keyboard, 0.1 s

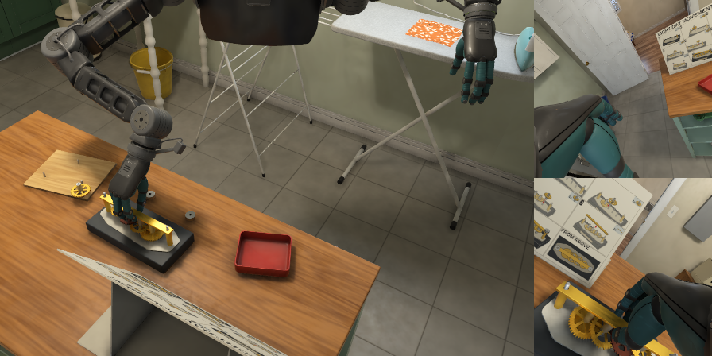R -290 816 747, -3 100 -6, -52 -6 -85, 13, tips 15 32 124, 24 60 126, 7 60 125, -10 40 62. L 452 528 895, 0 100 0, 3 0 100, 96, tips 15 12 123, 21 -106 124, 4 -106 125, -13 -107 122. Base. Camera 906, 2 68 73, 100 -3 0

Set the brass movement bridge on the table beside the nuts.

R> x13 ring 0 0 -2
